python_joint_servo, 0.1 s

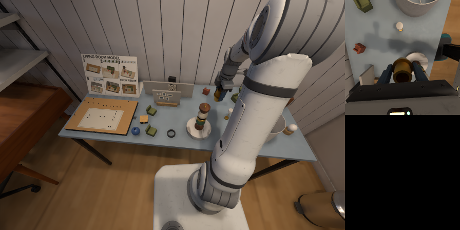R joints 18 17 113 0 50 -109, 501 -143 243, 1 0 -100, -100 -1 -1, 55. Torso joints 509. Base. Camera -2 146 752, 60 -3 -80, -6 -100 0
arm.servo_j([0.313, 0.289, 1.967, -0.002, 0.874, -1.895])
arm.gripper.move(0.055)
torso.move(0.509)
base.move(0.000, 0.000, 0.000)

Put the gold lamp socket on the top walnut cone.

arm.servo_j([0.262, 0.156, 2.022, -0.001, 0.961, -2.263])
arm.gripper.move(0.045)
